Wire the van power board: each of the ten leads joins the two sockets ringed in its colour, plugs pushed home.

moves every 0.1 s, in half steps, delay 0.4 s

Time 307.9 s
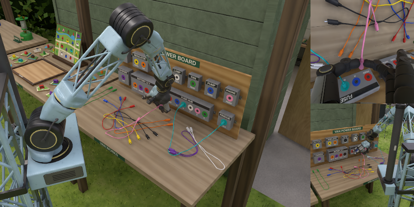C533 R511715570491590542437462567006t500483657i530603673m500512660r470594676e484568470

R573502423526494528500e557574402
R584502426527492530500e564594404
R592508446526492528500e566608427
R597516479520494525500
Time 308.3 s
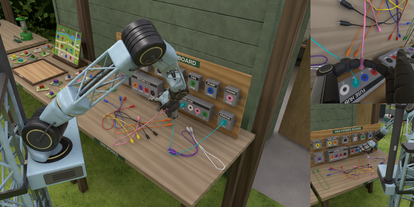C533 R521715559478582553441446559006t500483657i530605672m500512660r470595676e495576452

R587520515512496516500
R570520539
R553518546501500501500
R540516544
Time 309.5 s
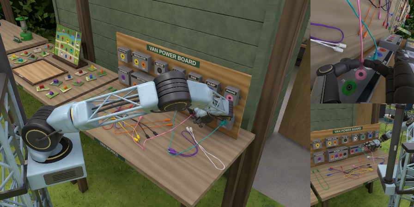C533 R557721558456560567455421541006t500483657i530603674m500512660r470591678e518616443

R501498501i500501499r500504498
R506496503
R510496505500498500500
R510498505499498501500i500497502m500482490
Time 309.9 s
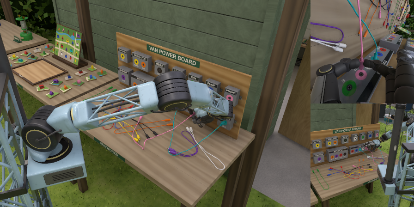C533 R557721558456560567455421541006t500482657i530605672m500512660r470591678e518616443

R510496505499498501500
R508496506
R507498507500498500500i500499500
R508500509
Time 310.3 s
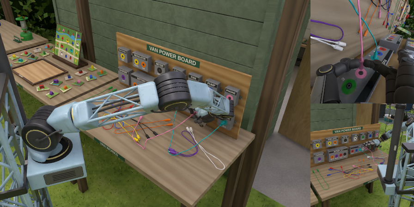C533 R558720559455560566454421541006t500482657i530606671m500512660r470594677e519616444

R505500509
R504502510i500497501
R504502510
R505502509i500495502
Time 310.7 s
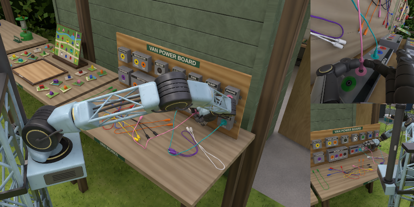C533 R560720560454560566454421540006t500482657i530602673m500512661r470594677e519618447

R507500507i500495502
R508500509t500512493m500480488r500501500
R508500512t500514492i500497501m500477485
R509500513t500516490m500474482
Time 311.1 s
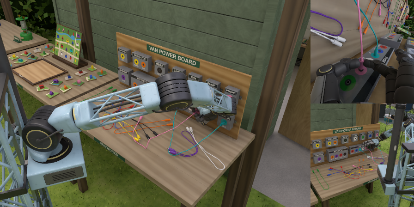C533 R561720562454560566454421540006t500482657i530600674m500512661r470594677e520619449

R511500515t500518488m500471479
R512500516t500520487m500468476
R513498515t500521486m500465472
R501502501500500500500
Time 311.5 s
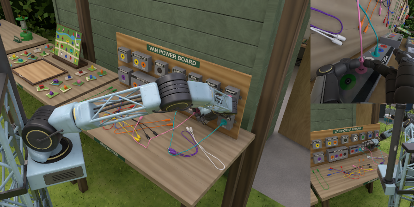C533 R562720563454560566454421540006t500482657i530595676m500512660r470595676e520620450

R501500499
hold
hold
hold
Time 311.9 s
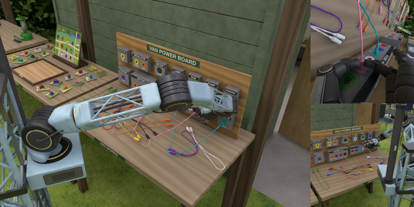C533 R563721564454560565454421541006t500483657i530594676m500512660r470595676e520621451

hold
R501498501
hold
R501498499
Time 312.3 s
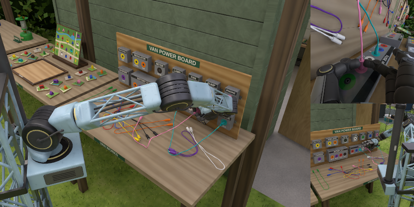C533 R562721564454560565454421540005t500483657i530594676m500512660r470595676e520621451

hold
hold
R503498500t500512493m500480488
Rt500500499m500499500
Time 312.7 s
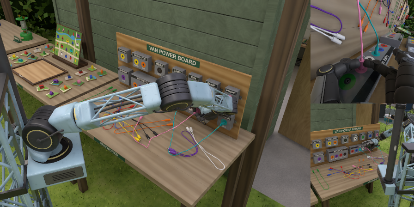C533 R562721564454560565454421540005t500483657i530594676m500512660r470595676e520621451

Rt500499500m500500501
R503500503m500501500
Rt500499500
R496502498t500499500m500500499
R482500481t500495500i500502499m500504499r500502499
R466498460t500494501i500515492m500506499r500516492
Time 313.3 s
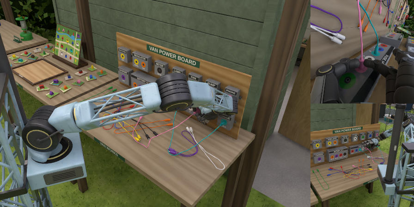C533 R563720564454560565454421540008t500481657i530594676m500513662r470595676e520621451

R455486436i500520489m500506499r500520488
R450474416t500499500i500517490m500502499r500521486
R448454407499500499500t500498500i500514490m500503500r500515489
R443446417495496494500t500497500i500512491m500504500r500511491
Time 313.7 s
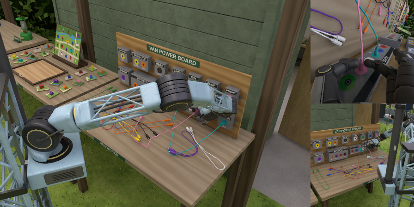C533 R561721561454560565454421541013t500479657i530595676m500516661r470596676e520620449

R424460467488490487500t500498500
R401486522483486478500i500506495r500503497
R390504560479482471500r500502498e445404582
R392508569476480465500e440406606
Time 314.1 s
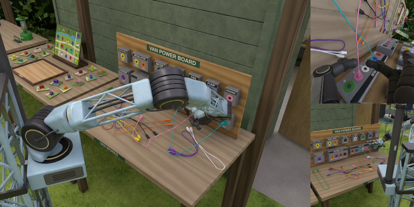C533 R550714544455561565453422541021t500476657i530616663m500520660r470620661e514608434

R396510570476480465500
R401510566479482465500e442434594
R401512566480482464500e447450581
R403510566483482464500e450458581
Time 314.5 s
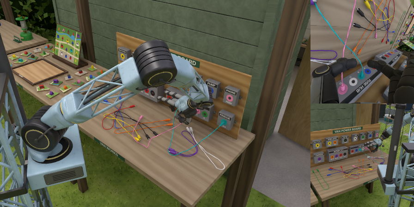C533 R533711547460573555439434544026t500474657i530624657m500523660r470624658e504588439

R412510561486484467500e450464581
R425512552490486471500e451470577
R434514544493488474500e450476576
R440526541493488477500e457486577
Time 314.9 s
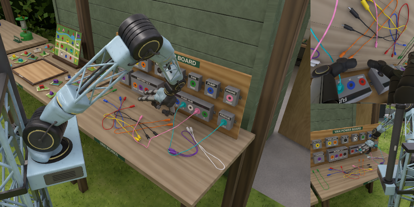C533 R509715563477591536417463542026t500474657i530625657m500523660r470624657e492574458

R442544540494490481500e465502583
R449558536495494486500e473512587
R463564525498496491500e482520578
R480562513e490524563
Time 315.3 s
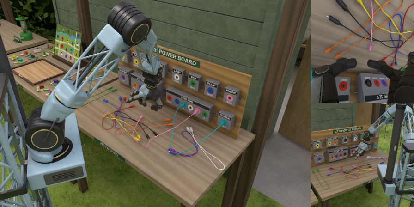C533 R494718574494596528408484535026t500474657i530625657m500523660r470624657e482567475

R493552504e497522544
R497534500e500516527
R500514500e501506513
Re498502504
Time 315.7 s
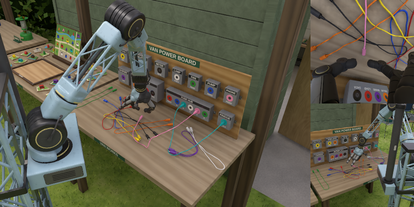C533 R485730581501597525405493531026t500474657i530625657m500523660r470624657e476570493

R501500499
hold
R499502501
R498512507
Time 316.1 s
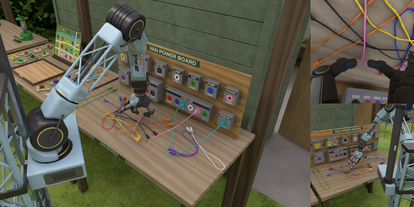C533 R484736581501597525405493531026t500474657i530625657m500523660r470624657e476573499

R495522513
R494532514
R495534513500500497500
R498530507
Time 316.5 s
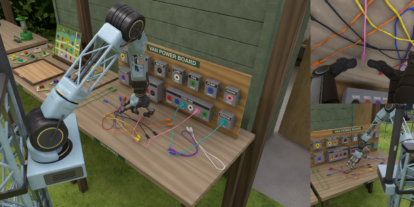C533 R484737581501597525405493531026t500474657i530625657m500523660r470624657e476573499

R498522504
R500516500
R501512499
Rt500500501
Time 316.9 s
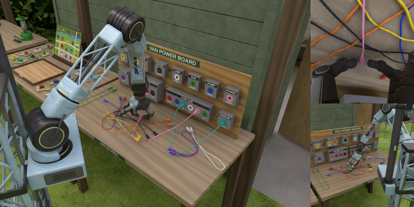C533 R483744584501597525405493531026t500474657i530625657m500523660r470624657e475577506

R497506500
Rt500501502m500498500
Rt500504501m500495500
Rt500504501
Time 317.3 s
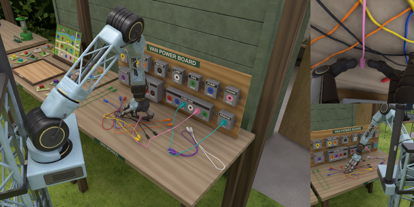C533 R483746584502597525405494531025t500475656i530625656m500523660r470624657e475579509

Rm500495500
Rt500503501m500495500
Rm500495500
Rt500503501m500495500
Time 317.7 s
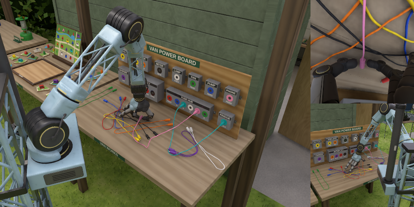C533 R483746584502597525405494531021t500476657i530625656m500521660r470624657e474579510

Rt500503501m500495500
Rt500499501m500499500
Rt500502499i500497503m500495497r500498502
Rt500505498i500493506m500490495r500494505
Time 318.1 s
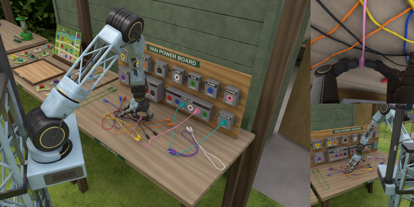C533 R483746584502597525405494531013t500479657i530625656m500515660r470624657e474579510

Rt500507498i500493506m500488494r500493506
Ri500493506r500492506
Ri500492506r500492506
Rm500489494r500492506
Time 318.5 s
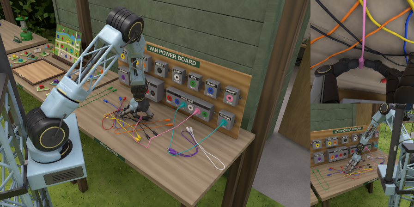C533 R483746584502597525405494531010t500480656i530625657m500513660r470624658e474579510

Rt500507498i500492506r500492505
Ri500492506r500492505
R500502500t500510496m500483491r500492505
R500490500t500517491m500473481r500493504
